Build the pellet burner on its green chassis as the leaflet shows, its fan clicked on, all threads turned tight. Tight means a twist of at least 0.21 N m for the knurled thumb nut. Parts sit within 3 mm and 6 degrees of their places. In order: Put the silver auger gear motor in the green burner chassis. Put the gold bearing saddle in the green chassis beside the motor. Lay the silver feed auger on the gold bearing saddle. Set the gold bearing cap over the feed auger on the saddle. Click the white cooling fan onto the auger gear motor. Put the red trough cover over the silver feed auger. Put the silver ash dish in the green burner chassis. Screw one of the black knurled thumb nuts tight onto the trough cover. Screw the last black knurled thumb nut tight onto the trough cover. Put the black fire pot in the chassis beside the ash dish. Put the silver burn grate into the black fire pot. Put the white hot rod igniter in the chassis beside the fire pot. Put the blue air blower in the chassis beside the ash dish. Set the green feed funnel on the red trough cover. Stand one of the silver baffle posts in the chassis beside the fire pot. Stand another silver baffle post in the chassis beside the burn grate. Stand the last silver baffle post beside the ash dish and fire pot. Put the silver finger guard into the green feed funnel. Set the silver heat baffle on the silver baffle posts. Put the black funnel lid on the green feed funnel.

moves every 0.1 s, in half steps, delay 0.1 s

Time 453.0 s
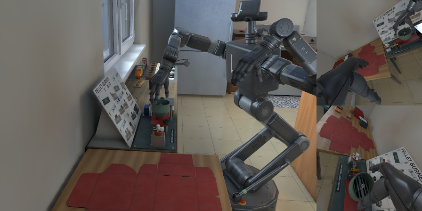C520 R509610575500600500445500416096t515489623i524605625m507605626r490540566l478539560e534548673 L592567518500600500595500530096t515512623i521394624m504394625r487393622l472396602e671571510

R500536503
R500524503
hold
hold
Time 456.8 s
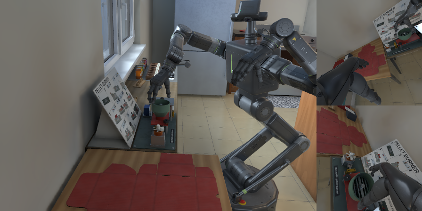C520 R509608574500600500428500430096t515489623i524605625m506605626r491539562l478539555e537543669 L592567518500600500595500530096t515512623i521394624m504394625r487393622l472396602e671571510

Rr500500502
Rl500500502
Rr500500502l500500502
R502498504
Rl500500502
R502498504r499501501
hold
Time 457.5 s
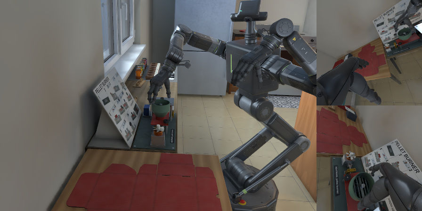C520 R509608575500600500428500430096t515489623i524604625m506605626r491539565l479539559e537543669 L592567518500600500595500530096t515512623i521394624m504394625r487393622l472396602e671571510

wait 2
R500480521t500509501i500494501m500495500
R500466547t500514501i500489501m500489500
R497468587500498500500t500513501i500490500m500489500
R495484617t500511500m500489500
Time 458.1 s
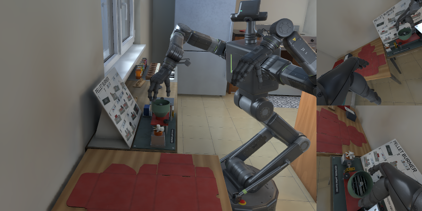C520 R509604580500600500428500430080t515500625i524594627m506597626r490540566l478539560e535540678 L592567518500600500595500530096t515512623i521394624m504394625r487393622l472396602e671571510

R493494638t500511500i500493499m500488500e492486627
R493496644501498498500t500511500i500490500m500488500e504484634
R493498647501496498500t500511500i500489500m500488500e512494637
R495498648501496498500t500509500i500489500m500488500e520508640
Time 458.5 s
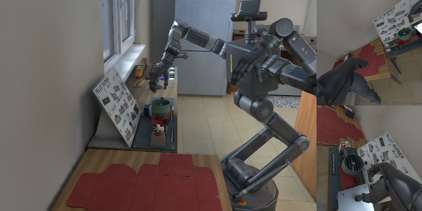C520 R508603603500600500429500429058t515512625i524586626m506584626r490540566l478539560e535538698 L592567518500600500595500530096t515512623i521394624m504394625r487393622l472396602e671571510

R495498648500496500500t500509500i500489500m500487500e531514639
R493498647500496500500t500509500i500488500m500494500e542520638
R493500647501496498500t500503500i500494500m500495500e552528633
R492498648501496498500t500501500m500499500e561536626
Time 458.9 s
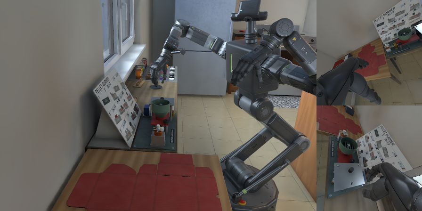C520 R506603632499600500431499427032t515523625i524571626m506569626r490540566l478539560e541540726 L592567518500600500595500530096t515512623i521394624m504394625r487393622l472396602e671571510

R494498649501494498500t501505499i500497499m500495499l501500499e572542622
R494498649t500503500m500499500l501500500e577552610
R493498647500496500500t500506499i500496499m500497499l500500499e583556600
R493498647502496501500t500499500i500500501m500501500l500499500
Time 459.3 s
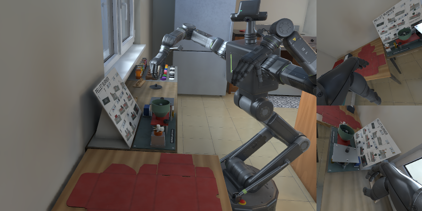C520 R505603664500600500434500425023t515528624i524566625m506566625r490540566l479539559e559551755 L593567518500600500595500530096t515512623i521394624m504394625r487393622l472396602e671571510

R492498645502494501500t500499500i500501501
R491498647
R492500645501496498500
R492502645501496498500l500501500
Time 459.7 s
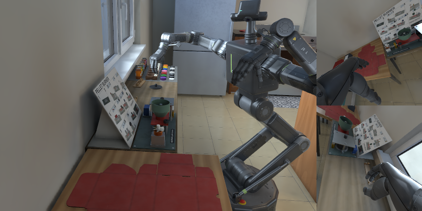C520 R504602690499600500436499424024t515528624i524566626m506566625r490540566l479538559e571561766 L593567518500600500595500530096t515512623i521394624m504394625r487393622l472396602e671571510

R492506645501494498500
R490514644
R492526643503496500500
R491542637503496500500e535528509
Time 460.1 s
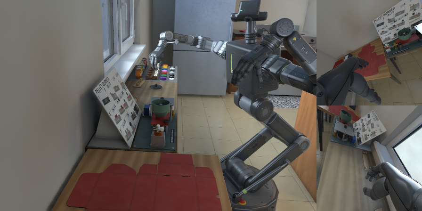C520 R502604722500600499438499422024t515528624i524567626m506567625r490540566l478539559e586571772 L593567518500600500595500530096t515512623i521394624m504394625r487393622l472396602e671571510

R493564625e526526504
R493584610500496500500e516520503
R494600581
R496608557
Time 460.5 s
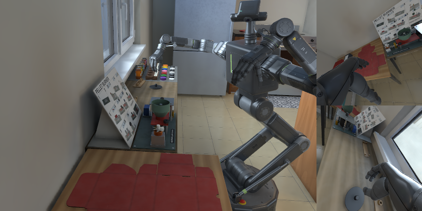C520 R501615743500600500439500420024t515528624i524567626m506567625r490540566l478539559e589574773 L593566518500600500595500530096t515512623i521394624m504394625r487393622l472396602e671571510

R497594529503498500500
R497572513
R499538502e492490501
R500514500e497492500
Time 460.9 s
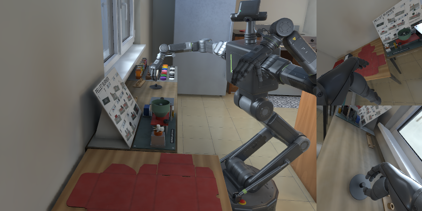C520 R501636752501600500441500420024t515528624i524567626m506567625r490540566l478539559e588573773 L593566518500600500595500530096t515512623i521394624m504394625r487393622l472396602e671571510

hold
hold
hold
hold
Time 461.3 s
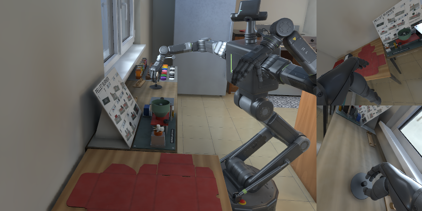C520 R501636752500600500441500420024t515528624i524567626m506567625r490540566l478539559e587573773 L593566518500600500595500530096t515512623i521394624m504394625r487393622l472396602e671571510

hold
hold
R498500496
hold
hold
R498498499
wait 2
R494512498
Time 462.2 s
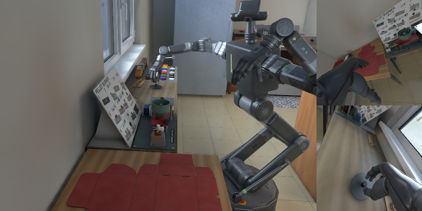C520 R501636751500600500441500420024t515528624i524567626m506567625r490540566l478539559e587572773 L593566518500600500595500530096t515512623i521394624m504394625r487393622l472396602e671571510

R493526496499498502500
R493536496
R497536497
R498522499
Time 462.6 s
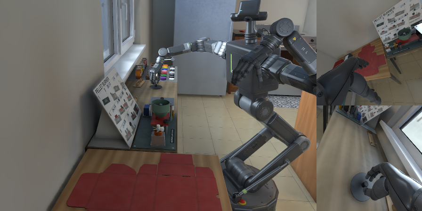C520 R500641751500600500441500419024t515528624i524567626m506567625r490540566l478539559e585572772 L593566518500600500595500530096t515512623i521394624m504394625r487393622l472396602e671571510

hold
R500500500
hold
hold
Rt500505500i500494500m500495500
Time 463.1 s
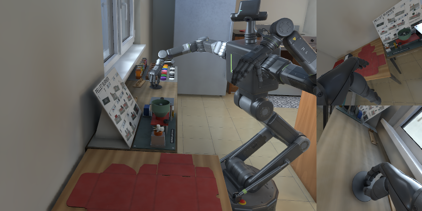C520 R500644751500600500441499419024t515528624i524567626m506567625r490540566l478539559e584571772 L593566518500600500595500530096t515512623i521394624m504394625r487393622l472396602e671571510

R498500499
Rt500505500i500493499m500495500
R500500500t500504500i500493499m500495500
R500500500t500499500i500499500m500495500
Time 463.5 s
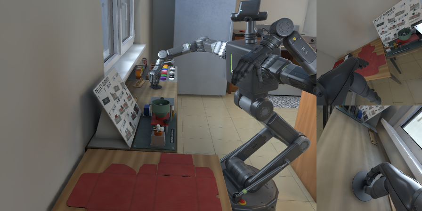C520 R499644751499600500441499419013t515532625i524560626m506561625r490540566l478539559e584571772 L593566518500600500595500530096t515512623i521394624m504394625r487393622l472396602e671571510

Rt500499500m500495500
Rt500506498i499497499m500499499
Rt501514496i499494498m500497498r500500498l501500498
Rt501515496i499493498r500500497
Rm500495498l501500497
Rt501512497r500500497
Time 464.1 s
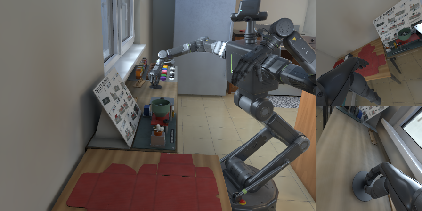C520 R500644751499600500441499419010t515533624i524559626m506559625r490540564l479539558e584571772 L593566518500600500595500530096t515512623i521394624m504394625r487393622l472396602e671571510

Rr500500497l501500498
Rt501512496m499495497r500500497l500500498
R500494497
R500472497r500501497l500501498
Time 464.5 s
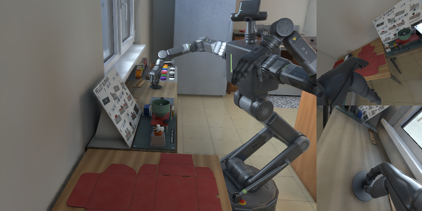C520 R500644751500600500441499419010t515534624i524559626m506559625r490540560l479540555e584571772 L593566518500600500595500530096t515512623i521394624m504394625r487393622l472396602e671571510

R498446496
R501416490t502512496i498492497r500501497l500501498
R503398479t502513496r500501498l500501498
R503390463t502514496m500494498
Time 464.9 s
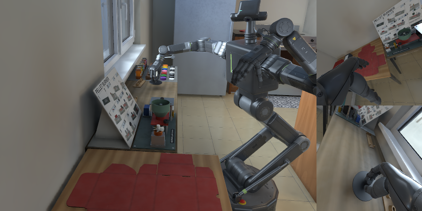C520 R500632749499600500441499419009t515534624i524559626m506559625r490541557l478541552e586572772 L593566518500600500595500530096t515512623i521394624m504394625r487393622l472396602e671571510

R503392447t502516495i498491497r500501499l500501499
R504402427m500493497r500501499
R504414412i498490497r500501499
R506430397500498500500
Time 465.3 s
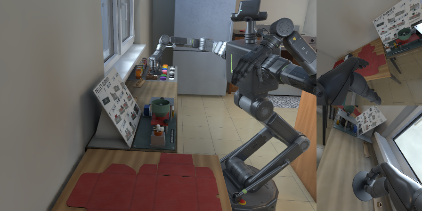C520 R500612738499600500441499419009t515534624i524559626m506559625r490542556l478542551e588572773 L593566518500600500595500530096t515512623i521394624m504394625r487393622l472396602e671571510

R505442389500498500500
R506458385
R505468380
R506478379
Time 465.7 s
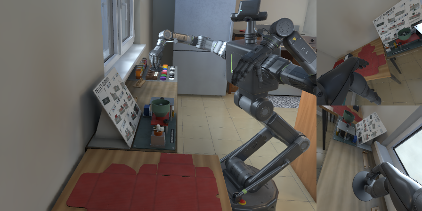C520 R502601714499600500442500419009t515534624i524559626m506559625r490543556l478542551e580567770 L593567518500600500595500530096t515512623i521394624m504394625r487393622l472396602e671571510

R507486377498498499500
R509492379
R507496377e442468464
R507498377499498502500e437462457 Le503498500
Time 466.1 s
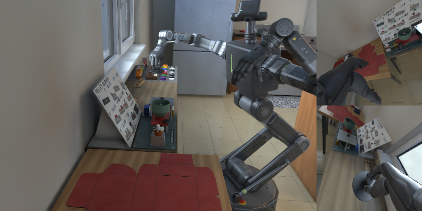C520 R503599689500600500443500418009t515534624i524559626m506559625r490543556l478542551e569562765 L593567518500600500595500530096t515512623i521394624m504394625r487393622l472396602e671571510

R507498377e435462450
R507498380e433466443
R506498379e432464435
R506498379e431464423
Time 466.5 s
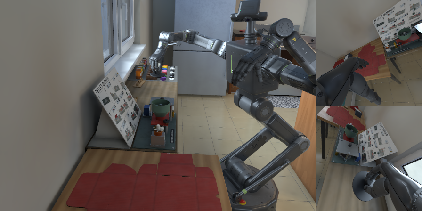C520 R504599665499600500443500418009t515534624i524559626m506559625r490543556l478542551e556554753 L593567518500600500595500530096t515512623i521394624m504394625r487393622l472396602e671571510

R507498377500498500500e434464417
R509498379e437470410
R509498379e443472404
R509500379e448476398
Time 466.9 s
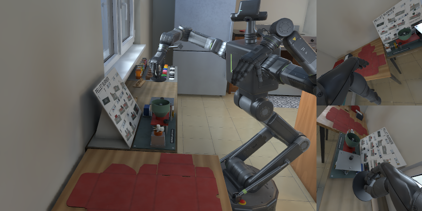C520 R505599644500600501444500417009t515534624i524559626m506559625r490543556l478542551e546549740 L593567518500600500595500530096t515512623i521394624m504394625r487393622l472396602e671571510

R507498380499498502500e456476394
R509498379e463478389
R507498380e470484390
R509496379e477488386
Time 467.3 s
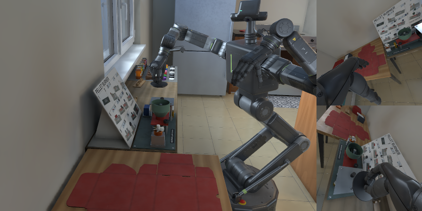C520 R507600619500600501445500417009t515534624i524559626m506559625r490543556l478542551e536544719 L592567518500600500595500530096t515512623i521394624m504394625r487393622l472396602e671571510

R507498380e484494384
R507496380e491496384
R508498383e499504384
R509500384497498500500e505508386
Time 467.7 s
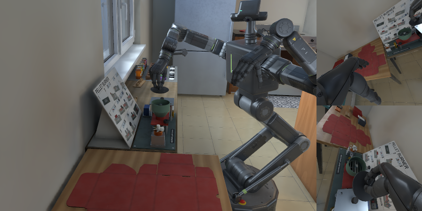C520 R508600592500600501445500416009t515534624i524559626m506559625r490543556l478542551e533543690 L592567518500600500595500530096t515512623i521394624m504394625r487393622l472396602e671571510

R509506394i498489496
R505520423
R502526457
R500520487
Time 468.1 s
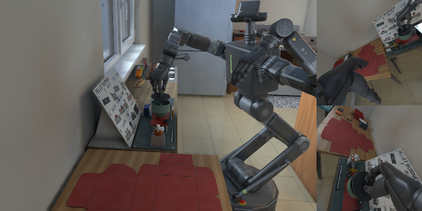C520 R509602576500600500446500416009t515534624i524558626m506559625r490543556l478542551e534546676 L592567517500600500595500530096t515512623i521394624m504394625r487393622l472396602e670571510

R500508500
R500498503
hold
hold
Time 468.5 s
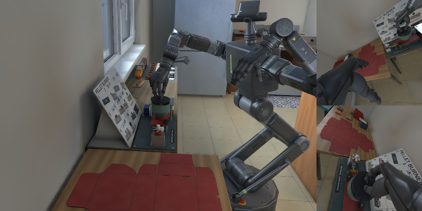C520 R509605575500600500446499416009t515534624i524558626m506559625r490543556l478542551e534548674 L592567518500600500595500530096t515512623i521394624m504394625r487393622l472396602e670571510

hold
hold
R502496507
hold
hold
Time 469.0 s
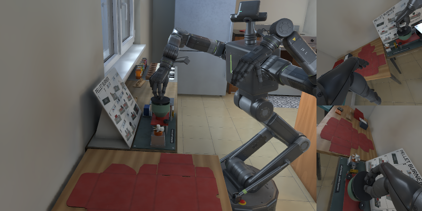C520 R509605575500600500446499416009t515534624i524558626m506558625r490543556l478542551e534548674 L592567518500600500595500530096t515512623i521394624m504394625r487393622l472396602e670571510

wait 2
R503500503498500499500
R502502501498500496500
R500506503
R500506503498500499500
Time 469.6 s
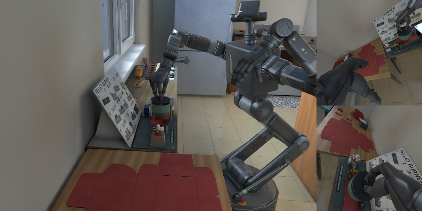C520 R509605575501600499446500416009t515534624i524558626m506558625r490543556l478542551e534548674 L592567518500600500595500530096t515512623i521394624m504394625r487393622l472396602e670571510

R502508501
R502508501t503516495m500494498
R502508501
R502506504
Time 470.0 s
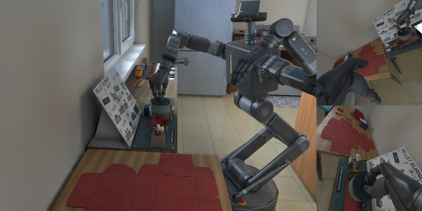C520 R509607575501600499446499416009t515534624i524558626m506559625r490543556l478542551e533549674 L592567518500600500595500530096t515512623i521394624m504394625r487393622l472396602e670571510

R502506504
R500506503
hold
hold
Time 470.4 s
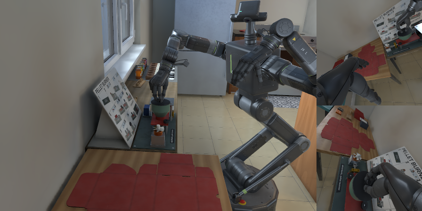C520 R509608575501600498446499416009t515534624i524558626m506558625r490543556l478542551e533550674 L593567518500600500595500530096t515512623i521394624m504394625r487393622l472396602e670571510

Rt502513496i498491496m500495498
Rt501505499i499496499m500498499
R502500504t500499500i500501500m500501500
R502498504t500499500i500501500
R502492504t500498500i500502500m500502500
R502480501t500498500i500502500m500503500
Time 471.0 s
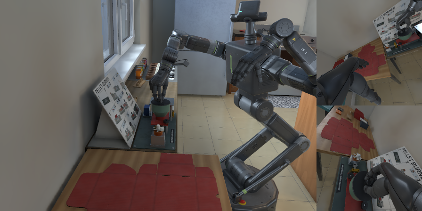C520 R509608575501600498446499416013t515532625i525560626m506560625r490543556l478542551e533550674 L592567518500600500595500530096t515512623i521394624m504394625r487393622l472396602e670571510

R502460501t500495500i500506500m500505500r500500501l500500501
R502442501t500495500i499506500m500505500r500500503l501498503e510470498
R502426504t500497500i499504500r500499504l501497504e513460500
R503414503r500498506l500499504
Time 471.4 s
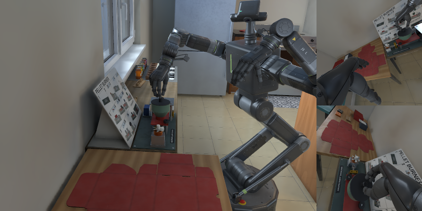C520 R509600575501600498446499416023t515527625i524566626m506565625r490542558l478541553e534547674 L592567518500600500595500530096t515512623i521394624m504394625r487393622l472396602e671571510

R503410503r500500504l500499503
R502410501r500500503
R500422503r500500502l501500502
R502434504r500500502
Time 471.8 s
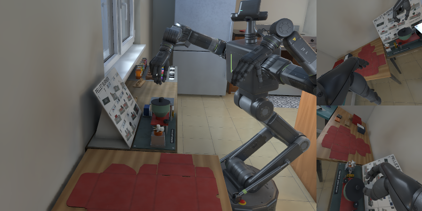C520 R509583575501600498446499416024t515527625i524567626m506566625r490541563l478539557e536540674 L592567518500600500595500530096t515512623i521394624m504394625r487393622l472396602e671571510

R503460503l500500502
Rr500499502
hold
hold
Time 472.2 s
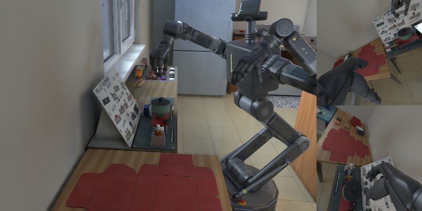C520 R510577575501600498446499416024t515527625i524567626m506566625r490540566l478539559e538537673 L592567518500600500595500530096t515512623i521394624m504394625r487393622l472396602e671571510

Rl501500501
R500498503
hold
hold
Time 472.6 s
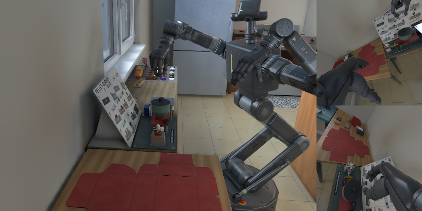C520 R509577575501600498446499416024t515527625i524567626m506566625r490540566l479539560e538537673 L592567518500600500595500530096t515512623i521394624m504394625r487393622l472396602e671571510

hold
hold
hold
hold
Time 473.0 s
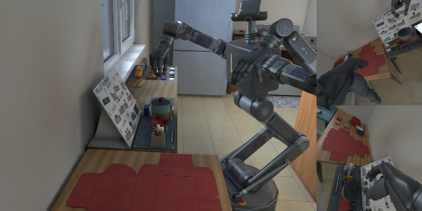C520 R509577575501600498446499416024t515527625i524567626m506566625r490540566l479539560e538537673 L592567518500600500595500530096t515512623i521394624m504394625r487393622l472396602e671571510

done
